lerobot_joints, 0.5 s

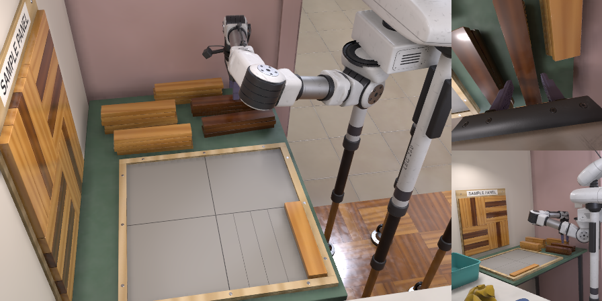R joints -22 108 85 124 -108 -84 -95, 527 -262 80, 0 0 -100, -11 -99 0, 57. Torso joints 537. Base. Camera 904 984 977, -20 -72 -67, -96 27 0
{"j1.pos": -22.1, "j2.pos": 108.4, "j3.pos": 85.3, "j4.pos": 124.2, "j5.pos": -108.0, "j6.pos": -83.6, "j7.pos": -95.4, "grip.pos": 52, "t1.pos": 536.8, "forward.pos": 0.0, "left.pos": 0.0, "turn_left.pos": 0.0}

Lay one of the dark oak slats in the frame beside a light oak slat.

{"j1.pos": -22.0, "j2.pos": 108.2, "j3.pos": 85.5, "j4.pos": 124.2, "j5.pos": -107.7, "j6.pos": -83.4, "j7.pos": -95.3, "grip.pos": 52, "t1.pos": 536.8, "forward.pos": 0.0, "left.pos": 0.0, "turn_left.pos": 0.0}
